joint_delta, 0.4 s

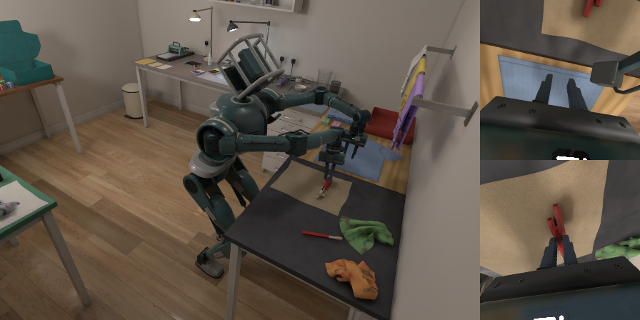R joints 96 -22 -104 55 -89 97 -13, 456 116 811, 15 -34 -93, 99 0 16, 13. L joints 99 52 -94 92 95 -93 -51, 499 285 864, 0 0 -100, -100 1 0, 30. Torso joints 251. Base. Camera 576 -1011 1592, -39 73 -57, 86 50 6

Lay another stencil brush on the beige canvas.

R497494496506495494513487 B500500500
